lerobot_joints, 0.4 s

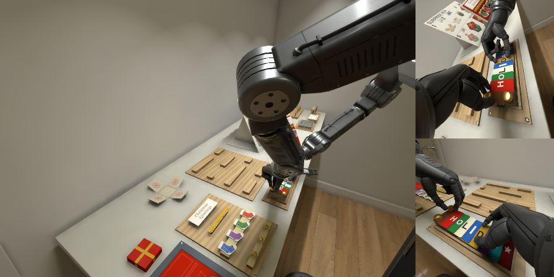R joints 1 45 -59 89 5 1 76, 320 -119 835, -9 64 -76, 99 16 2, 15, tips 14 20 104, 13 58 105, 5 36 62, -8 34 55, -17 33 50. L joints 65 15 -139 95 -16 -35 105, 339 -12 851, 2 -5 -100, -56 83 -5, 15, tips 13 -21 104, 20 -50 105, 5 -47 105, -9 -33 54, -18 -32 48. Torso joints 931. Base. Camera 236 597 1296, 49 -76 -42, -84 -55 2
{"right_j1.pos": 0.5, "right_j2.pos": 44.8, "right_j3.pos": -58.7, "right_j4.pos": 89.4, "right_j5.pos": 5.5, "right_j6.pos": 0.6, "right_j7.pos": 75.7, "right_grip.pos": 18, "right_thumb_x.pos": 13.9, "right_thumb_y.pos": 20.0, "right_thumb_z.pos": 104.5, "right_index_x.pos": 13.0, "right_index_y.pos": 58.3, "right_index_z.pos": 105.3, "right_middle_x.pos": 5.4, "right_middle_y.pos": 36.5, "right_middle_z.pos": 62.5, "right_ring_x.pos": -8.2, "right_ring_y.pos": 33.5, "right_ring_z.pos": 55.4, "right_little_x.pos": -17.5, "right_little_y.pos": 32.7, "right_little_z.pos": 50.3, "left_j1.pos": 65.0, "left_j2.pos": 15.0, "left_j3.pos": -138.6, "left_j4.pos": 94.9, "left_j5.pos": -15.6, "left_j6.pos": -35.0, "left_j7.pos": 104.8, "left_grip.pos": 19, "left_thumb_x.pos": 12.9, "left_thumb_y.pos": -20.8, "left_thumb_z.pos": 104.3, "left_index_x.pos": 19.7, "left_index_y.pos": -50.2, "left_index_z.pos": 105.0, "left_middle_x.pos": 4.9, "left_middle_y.pos": -47.5, "left_middle_z.pos": 105.1, "left_ring_x.pos": -8.5, "left_ring_y.pos": -33.4, "left_ring_z.pos": 53.6, "left_little_x.pos": -18.0, "left_little_y.pos": -32.4, "left_little_z.pos": 48.4, "t1.pos": 931.3, "forward.pos": 0.0, "left.pos": 0.0, "turn_left.pos": 0.0}

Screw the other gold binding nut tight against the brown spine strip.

{"right_j1.pos": 0.0, "right_j2.pos": 44.2, "right_j3.pos": -58.1, "right_j4.pos": 88.6, "right_j5.pos": 4.9, "right_j6.pos": 0.9, "right_j7.pos": 75.2, "right_grip.pos": 24, "right_thumb_x.pos": 1.2, "right_thumb_y.pos": 15.7, "right_thumb_z.pos": 103.8, "right_index_x.pos": 12.4, "right_index_y.pos": 58.8, "right_index_z.pos": 104.9, "right_middle_x.pos": 4.9, "right_middle_y.pos": 36.5, "right_middle_z.pos": 62.6, "right_ring_x.pos": -8.2, "right_ring_y.pos": 33.5, "right_ring_z.pos": 55.7, "right_little_x.pos": -17.2, "right_little_y.pos": 32.7, "right_little_z.pos": 50.5, "left_j1.pos": 57.7, "left_j2.pos": 18.8, "left_j3.pos": -129.8, "left_j4.pos": 97.0, "left_j5.pos": -8.8, "left_j6.pos": -47.1, "left_j7.pos": 99.9, "left_grip.pos": 14, "left_thumb_x.pos": 12.6, "left_thumb_y.pos": -24.1, "left_thumb_z.pos": 104.2, "left_index_x.pos": 19.8, "left_index_y.pos": -48.7, "left_index_z.pos": 105.5, "left_middle_x.pos": 5.2, "left_middle_y.pos": -47.2, "left_middle_z.pos": 105.4, "left_ring_x.pos": -8.9, "left_ring_y.pos": -33.7, "left_ring_z.pos": 55.3, "left_little_x.pos": -17.9, "left_little_y.pos": -32.7, "left_little_z.pos": 49.7, "t1.pos": 930.4, "forward.pos": 0.0, "left.pos": 0.0, "turn_left.pos": 0.0}
